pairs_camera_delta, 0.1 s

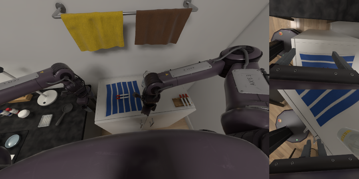R 77 142 602, -1 54 84, 40 -77 50, 18. L -300 88 619, 0 54 84, -11 -84 54, 110. Base. Camera 1042, 0 -54 -84

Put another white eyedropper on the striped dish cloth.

R: position x=+43 y=+0 z=-3 rotation rx=-0.1 ry=+5.0 rz=+6.9 | L: position x=+1 y=+0 z=+0 rotation rx=+0.0 ry=-0.1 rz=+0.1 | base forward=+0 left=+0 turn_left=+0.0
